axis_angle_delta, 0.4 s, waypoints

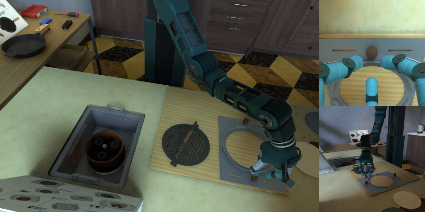R 418 497 855, 0 0 -100, -37 -93 0, 30, tips 0 -23 153, 20 12 153, -20 12 153. Base. Camera 813 238 1465, -65 -18 -73, -32 95 5

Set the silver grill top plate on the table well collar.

position: -0.1 0.0 -6.1; gripper: 3.0; thumb: 0.0 0.0 0.0; index: 0.0 0.0 0.0; middle: 0.0 0.0 0.0
base: 0.0 0.0 0.0
